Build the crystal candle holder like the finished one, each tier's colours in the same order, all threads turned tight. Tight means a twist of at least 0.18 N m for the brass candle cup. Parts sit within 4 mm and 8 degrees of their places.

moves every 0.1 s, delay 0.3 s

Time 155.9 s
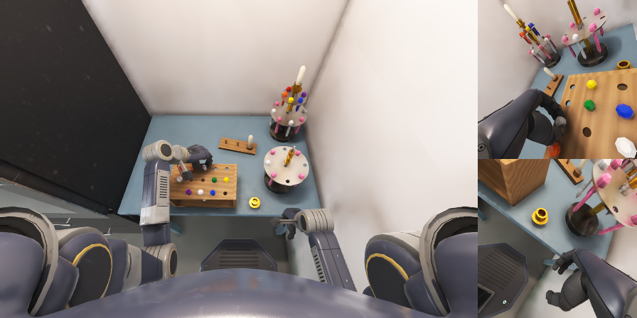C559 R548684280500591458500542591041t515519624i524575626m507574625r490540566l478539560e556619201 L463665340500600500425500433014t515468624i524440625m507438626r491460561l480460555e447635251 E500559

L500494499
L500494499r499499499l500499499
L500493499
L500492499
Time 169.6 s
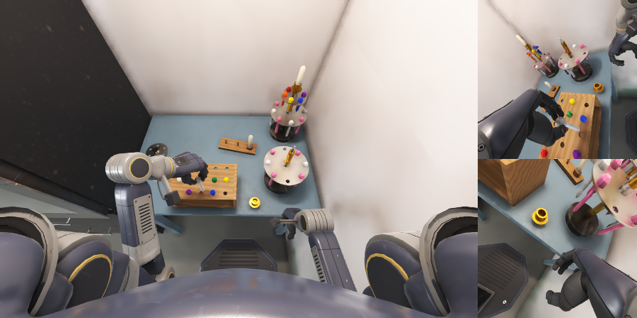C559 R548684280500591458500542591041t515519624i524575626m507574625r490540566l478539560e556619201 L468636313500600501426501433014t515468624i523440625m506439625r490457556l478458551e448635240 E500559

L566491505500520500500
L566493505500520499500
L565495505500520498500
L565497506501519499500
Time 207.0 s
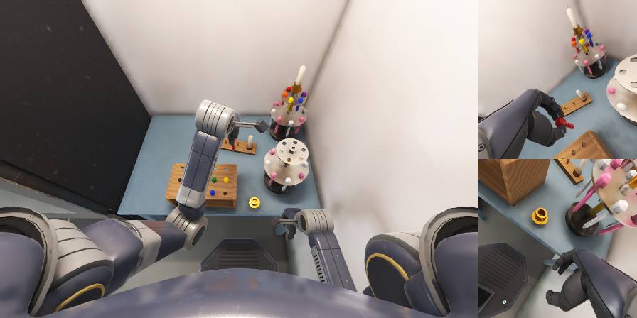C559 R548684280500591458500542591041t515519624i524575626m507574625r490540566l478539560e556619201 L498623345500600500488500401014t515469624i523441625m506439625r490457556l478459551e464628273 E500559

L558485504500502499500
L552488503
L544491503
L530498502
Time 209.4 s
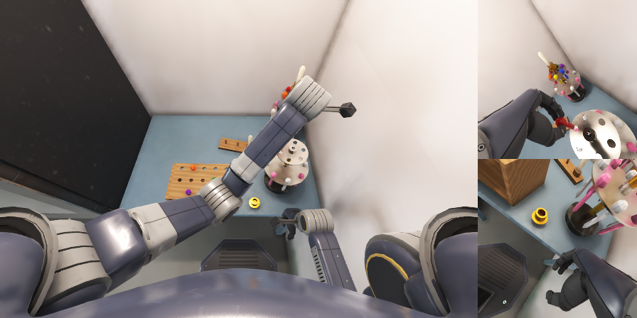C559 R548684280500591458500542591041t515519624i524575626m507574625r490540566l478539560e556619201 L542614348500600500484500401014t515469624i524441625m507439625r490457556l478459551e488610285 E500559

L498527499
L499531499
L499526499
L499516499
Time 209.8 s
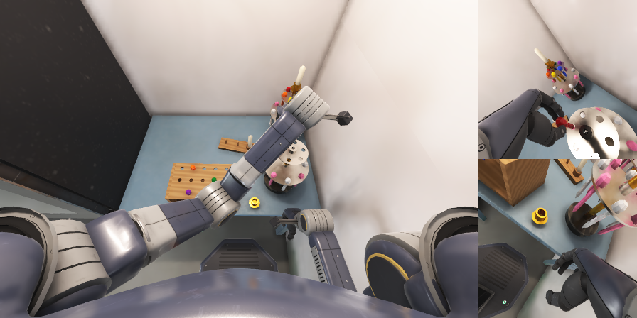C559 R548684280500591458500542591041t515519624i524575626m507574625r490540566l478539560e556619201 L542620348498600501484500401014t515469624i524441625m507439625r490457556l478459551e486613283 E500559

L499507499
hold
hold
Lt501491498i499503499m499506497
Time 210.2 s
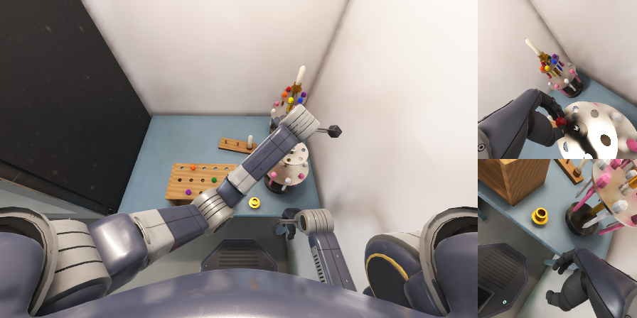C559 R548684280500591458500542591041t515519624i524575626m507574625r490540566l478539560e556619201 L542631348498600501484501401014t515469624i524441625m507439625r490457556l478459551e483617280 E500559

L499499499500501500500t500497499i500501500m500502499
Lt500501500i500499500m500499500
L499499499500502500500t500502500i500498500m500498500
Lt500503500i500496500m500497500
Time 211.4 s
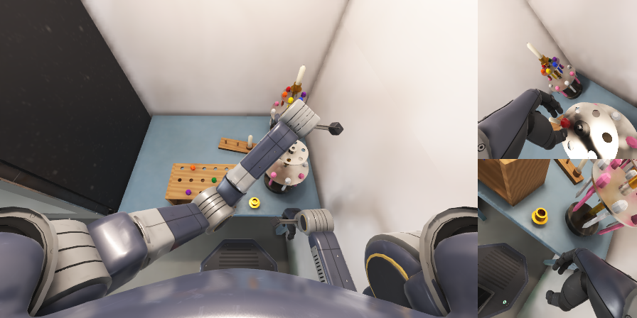C559 R548684280500591458500542591041t515519624i524575626m507574625r490540566l478539560e556619200 L541626347499600501480501402029t515475625i524432625m506431625r490459560l478460555e483616281 E500559

L448521472500515500500
L449524472499516500500r500500501l501500501
L450525473499517500500
L450526473499517500500
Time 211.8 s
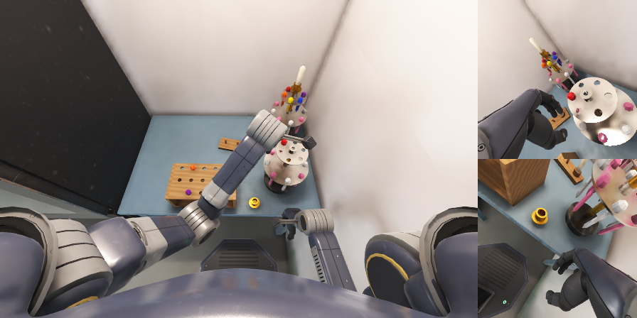C559 R548684280500591458500542591041t515519624i524575626m507574625r490540566l478539560e556619201 L524629338499600501467501405030t515476625i524431625m506431625r490460565l478460558e470627273 E500559

L451527474500517500500
L452528474500516500500l500501501
L453528474500514500500
L456528477500512500500
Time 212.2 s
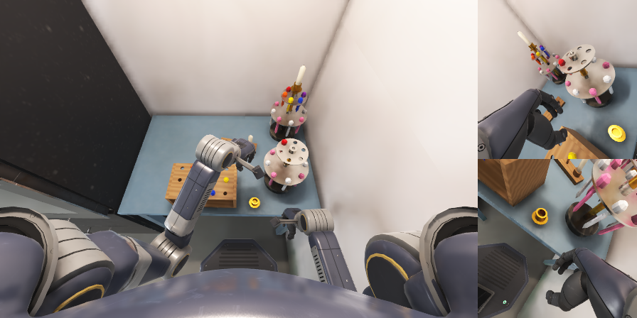C559 R548684280500591458500542591041t515519624i524575626m507574625r490540566l478539560e556619201 L502640327500600500445500417030t515476625i524431625m506431625r490460566l479460559e452635254 E500559

L462526480500509500500
L475523486500506500500
L486518492500503501500
L494510497
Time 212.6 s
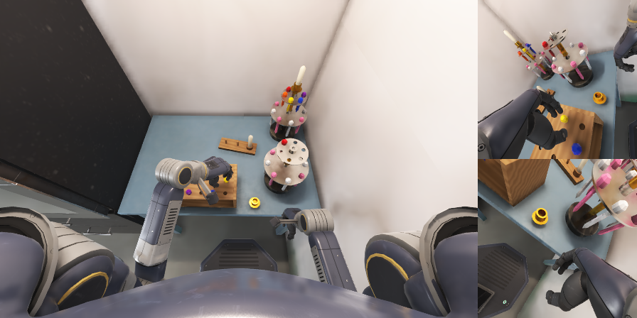C559 R548684280500591458500542591041t515519624i524575626m507574625r490540566l478539560e556619201 L482652316500600501428501431030t515476625i524431625m506431625r490460566l478461560e443634233 E500559

hold
hold
hold
hold
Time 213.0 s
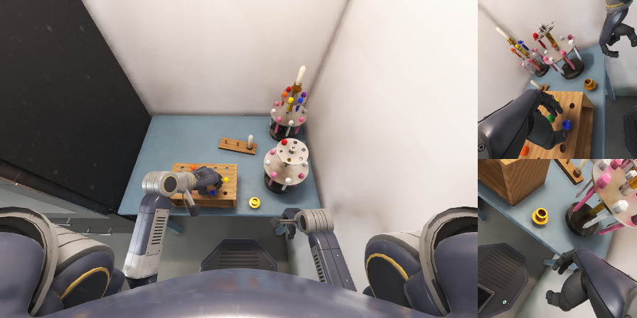C559 R548684280500591458500542591041t515519624i524575626m507574625r490540566l478539560e556619201 L474660312500600501424500435030t515476625i524431625m506431625r490460566l478461560e442631225 E500559

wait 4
L501500500
hold
hold
hold
L500507499500497500500
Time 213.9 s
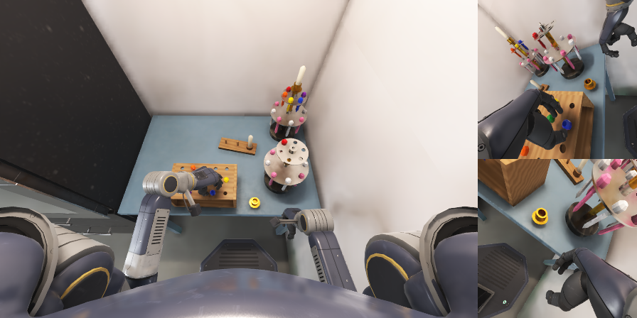C559 R548684280500591458500542591041t515519624i524575626m507574625r490540566l478539560e556619201 L474660312500600500424500435030t515476625i524431625m506431625r490460566l478461560e442632225 E500559

L499515499500495500500
L499516498500496500500
L499512499
L500506499
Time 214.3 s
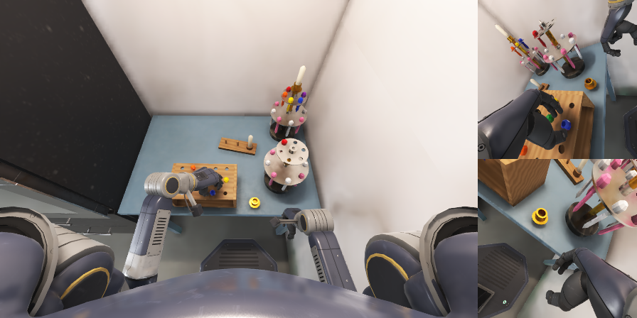C559 R548684280500591458500542591041t515519624i524575626m507574625r490540566l478539560e556619201 L474662312500600500426500433030t515476625i524431625m506431625r490460566l478461560e442631224 E500559

hold
hold
hold
Lt500494500i500505500m500505500
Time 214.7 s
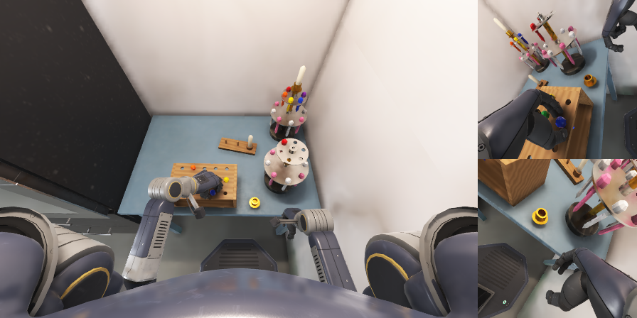C559 R548684280500591458500542591041t515519624i524575626m507574625r490540566l478539560e556619201 L474667312500600500428500431030t515476625i524431625m506431625r490460566l478461560e441630222 E500559

hold
Lt500494500i500506500m500505500
Lt500495500i500506500m500505500
Lt500495500i500506500m500505500
Lt500500499i500506500m500501500
Lt501495498i499502499m500502499l501500499
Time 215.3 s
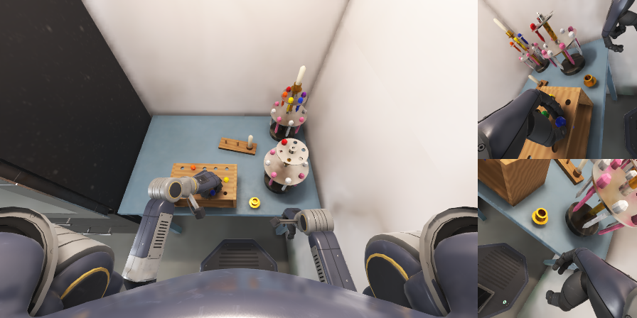C559 R548684280500591458500542591041t515519624i524575626m507574625r490540566l478539560e556619201 L474667312500600500428500431019t515470625i524437626m506436625r490460566l478461560e441630222 E500559

Lt501490497i499503498m500504498r500500498l501499498
Lt501487497r500500497l501500497
Lt501491498r500500497l501500497
L500498499i499504499r500500497
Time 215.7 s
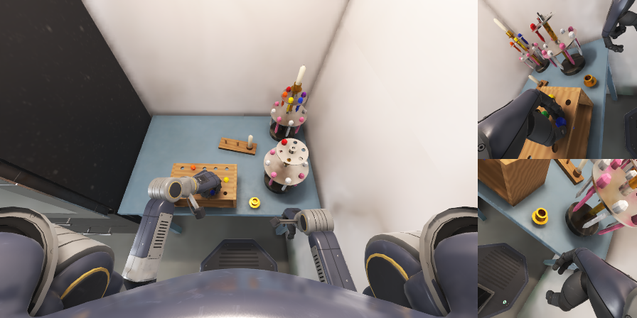C559 R548684280500591458500542591041t515519624i524575626m507574625r490540566l478539560e556619201 L474667312500600501428500431016t515470624i524441626m506438626r490460566l479461560e441630222 E500559

L501495499r500500497l501500497
L501493500r500500497
L501492500t501491498m499505498r500500497l500500498
L500493499r500499497l500499498
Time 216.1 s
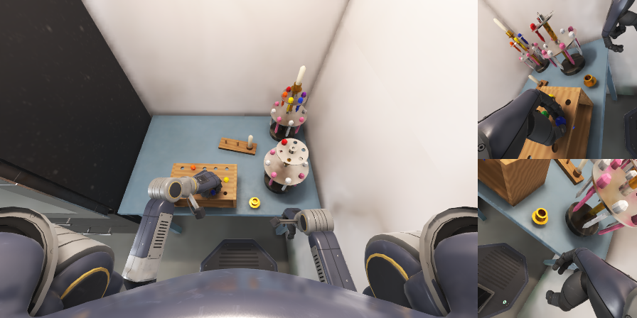C559 R548684280500591458500542591041t515519624i524575626m507574625r490540566l478539560e556619201 L474666312500600500428500431014t515468624i524439625m507438626r490460562l479461556e441630222 E500559

L500494499i499505498
L500494500t501491497m500505498r500499498l500499499
L500494500l500499499
L500494500t501490497r499499499
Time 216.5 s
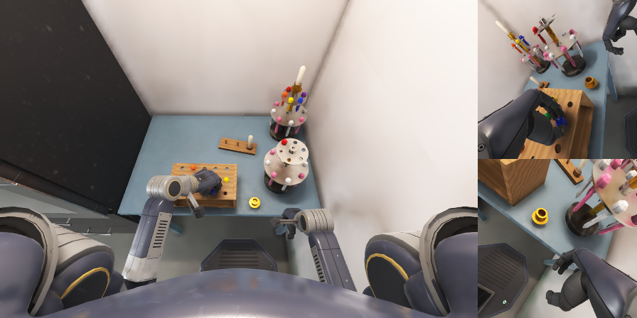C559 R548684280500591458500542591041t515519624i524575626m507574625r490540566l478539560e556619201 L475663312500600501428500431014t515468624i524439626m506438626r490460559l479461553e441631222 E500559

L500493499l500499499
L500491499r500499499
L500488499i499506499r500499499
L500484499t500489497r500499499
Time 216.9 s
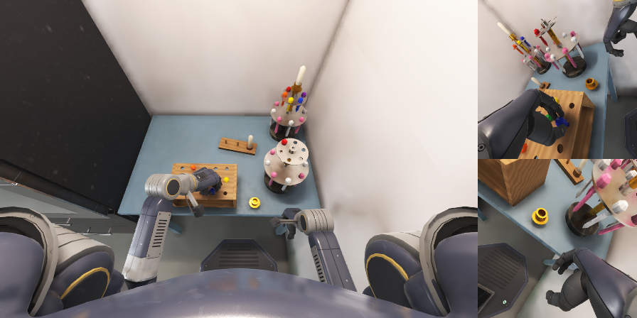C559 R548684280500591458500542591041t515519624i524575626m507574625r490540566l478539560e556619201 L475661312500600501428500431014t515468624i524440625m506438625r490459557l479459552e441631223 E500559

L500479500i499506498m500506498
L503472501499501500500
L510463502
L522458505500502500500
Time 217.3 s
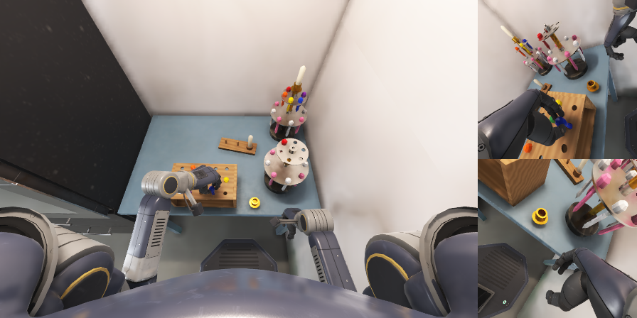C559 R548684280500591458500542591041t515519624i524575626m507574625r490540566l478539560e556619201 L475656312500600501428500431014t515468624i524440626m506438625r490458556l478459551e442632225 E500559

L537457508500504500500
L548461511500505500500
L554465513500505500500
L556469513500505500500e534490553
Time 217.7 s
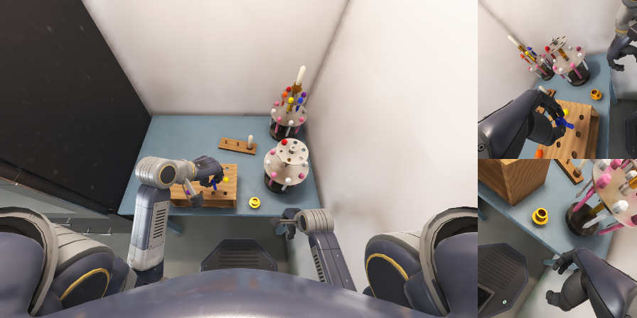C559 R548684280500591458500542591041t515519624i524575626m507574625r490540566l478539560e556619201 L480641313500600500427500432014t514468624i524440625m506438626r490457556l478459551e446634237 E500559

L557471513500505500500e537485546
L559474512500506500500e536481540
L559476513501506499500e535478534
L559479514501505499500
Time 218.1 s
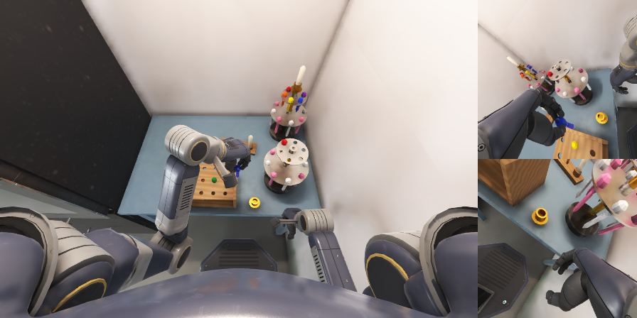C559 R548684280500591458500542591041t515519624i524575626m507574625r490540566l478539560e556619201 L502625319499600500422500437014t514468624i524440625m506438626r490457556l478459551e457633262 E500559

L560481514501505499500
L559486513501504499500
L555492513500503499500
L543500510500502499500t502489497
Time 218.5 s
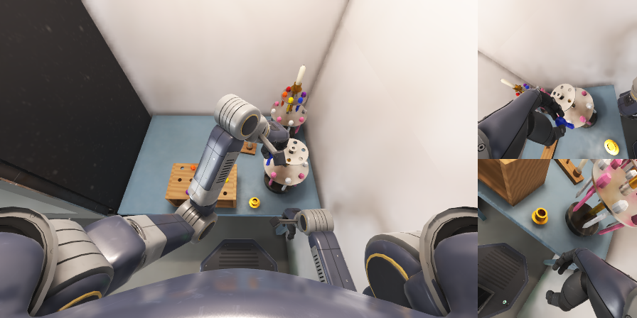C559 R548684280500591458500542591041t515519624i524575626m507574625r490540566l478539560e556619201 L528615325499600500417499444014t514468624i524440625m506438626r490457556l478459551e473623278 E500559

L526508506501502499500
L511511503
hold
hold
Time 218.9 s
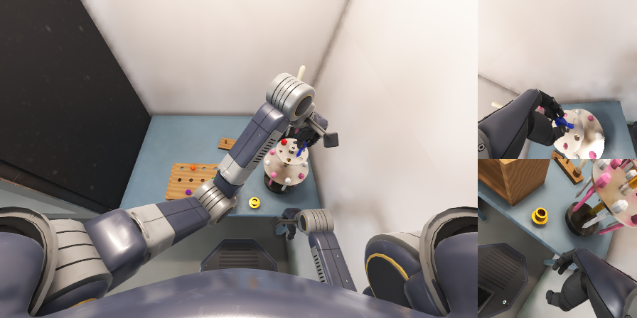C559 R548684280500591458500542591041t515519624i524575626m507574625r490540566l478539560e556619201 L552611330499600499414499449014t514468624i524440625m506438626r490457556l478459551e484612285 E500559

hold
hold
hold
hold
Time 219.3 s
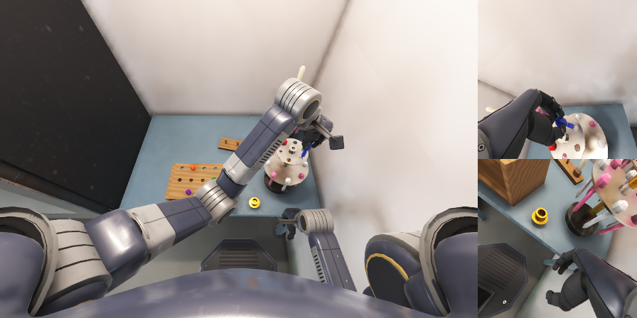C559 R548684280500591458500542591041t515519624i524575626m507574625r490540566l478539560e556619201 L555614331499600500414500450014t515468624i524440625m506439625r490457556l478459551e485613285 E500559

hold
hold
hold
L498499498
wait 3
L498504498
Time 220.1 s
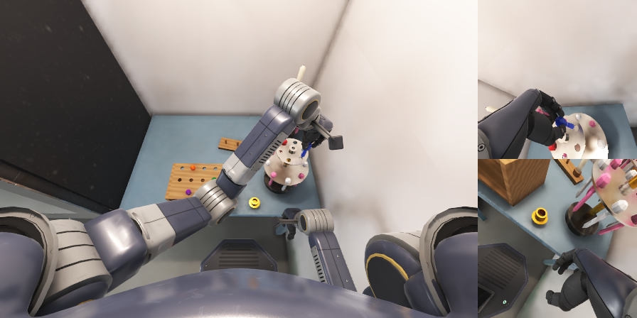C559 R548684280500591458500542591041t515519624i524575626m507574625r490540566l478539560e556619201 L555614331500600501414500450014t515468624i524440625m506439625r490457556l478459551e485613285 E500559

L498510497501500500500
L498515498
L499518498
L499526499
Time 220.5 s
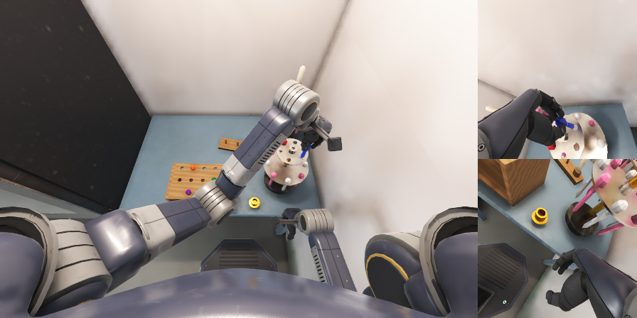C559 R548684280500591458500542591041t515519624i524575626m507574625r490540566l478539560e556619201 L554615331499600501414500449014t515468624i524440625m506439625r490457556l478459551e484613284 E500559

L499531499
L499526499
L499516499
L499507499
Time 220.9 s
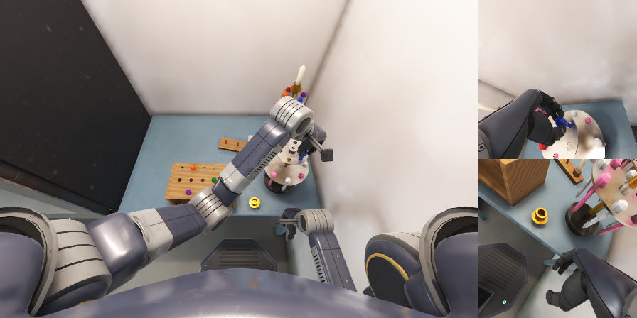C559 R548684280500591458500542591041t515519624i524575626m507574625r490540566l478539560e556619201 L554625331499600501414500449014t515468624i524440625m506439625r490457556l478459551e481617281 E500559

hold
hold
Lt500494498i499503499m500503498
L499499499500499500500t500499500i500501500m500501500
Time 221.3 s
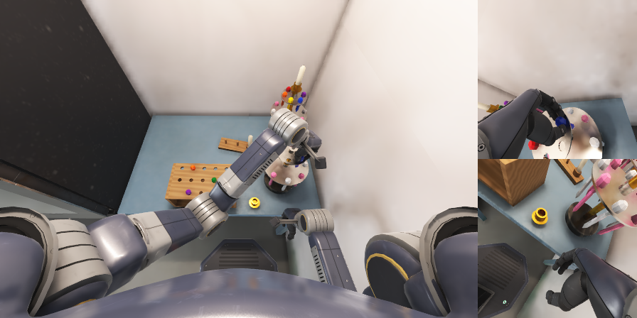C559 R548684280500591458500542591041t515519624i524575626m507574625r490540566l478539560e556619201 L554632331499600501414500450014t515468624i524440625m506439625r490457556l478459551e478620279 E500559

L499499499500498500500t500501500i500498500m500498500
Lt500502500i500497500m500497500
L499499498500499500500t500503500i500496500m500496500
L499498498500498500500t500506500i500493500m500494500r500501502l500501501
L499491499m500496500r500503503l501503503
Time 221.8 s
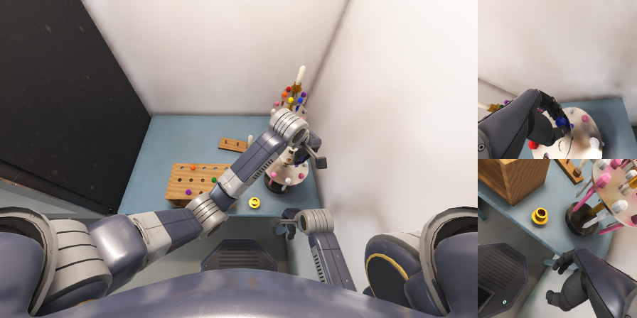C559 R548684280500591458500542591041t515519624i524575626m507574625r490540566l478539560e556619201 L554632331499600501414500448016t515469625i524439625m506438626r490457556l478459551e478620279 E500559

L498482499t500503500r500502506l500502505
L490476500r500501504l500501503
L479477501r500500503l500500502
L462487502500499500500i499500500r500500502l501500502
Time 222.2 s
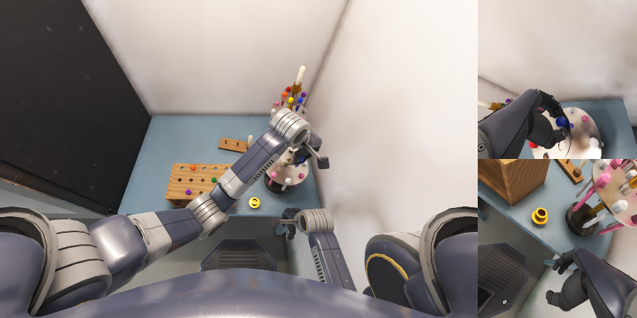C559 R548684280500591458500542591041t515519624i524575626m507574625r490540566l478539560e556619201 L554630330499600501415500447028t515475625i524432625m506432625r490459558l478460552e479620279 E500559

L447499503r500500502
L440508504500498500500r500500502l501500502
L439513505500497500500r500500502l500500502
L441517504r500500502
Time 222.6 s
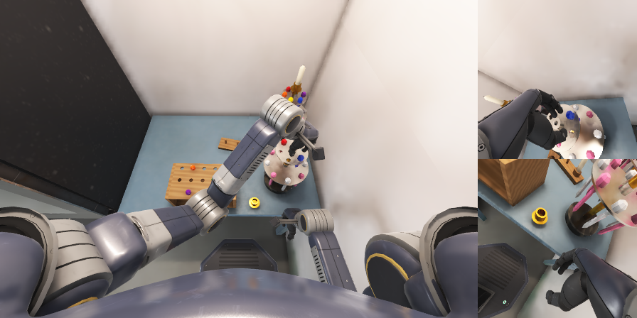C559 R548684280500591458500542591041t515519624i524575626m507574625r490540566l478539560e555619201 L545622331499600501416500446029t515476625i524431625m506431625r490460562l478461556e477620280 E500559

L442518504500498500500l500500501
L443520504499497500500
L443521504499497500500
L443522505500497501500
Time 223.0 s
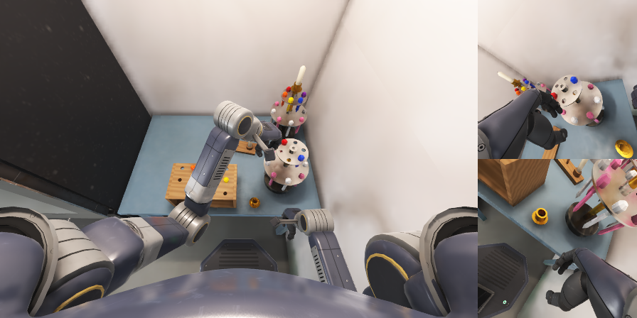C559 R548684280500591458500542591041t515519624i524575626m507574625r490540566l478539560e556619201 L520627333500600501418501443029t515476625i523431625m506431625r490460565l478461559e465628274 E500559

L444523505500497501500
L445523505500497500500
L445524505500497500500
L445525504
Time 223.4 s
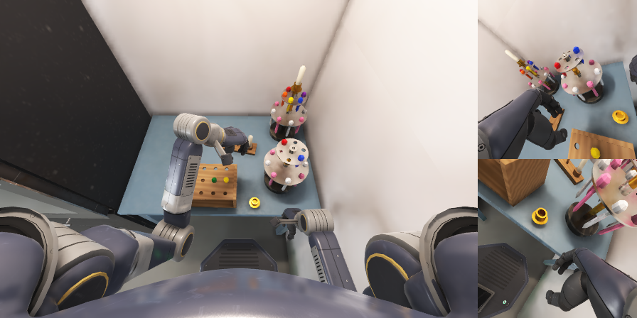C559 R548684280500591458500542591041t515519624i524575626m507574625r490540566l478539560e556619201 L495636336500600501420500440029t515476625i523431625m506431625r490460566l478461559e455632265 E500559

L446526504500498501500
L451526504
L458524503500498500500
L471520502
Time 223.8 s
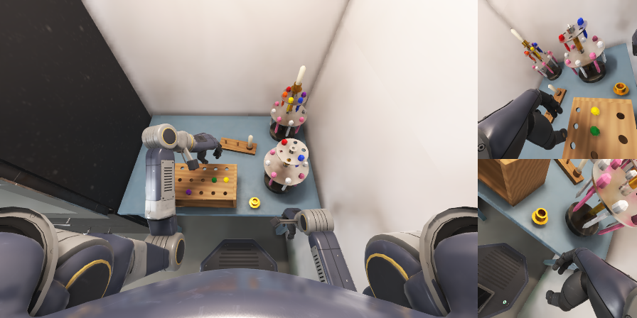C559 R548684280500591458500542591041t515519624i524575626m507574625r490540566l478539560e556619201 L471647338500600501422501437029t515476625i523431625m506431625r490460566l478461559e451634258 E500559

L483515500
L493508499
hold
hold
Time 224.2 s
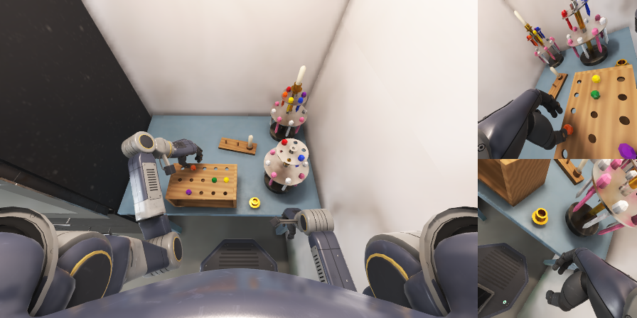C559 R548684280500591458500542591041t515519624i524575626m507574625r490540566l478539560e556619201 L453658340501600500424501435029t515476625i523431625m506431625r490460566l478461559e450634257 E500559

hold
hold
hold
hold
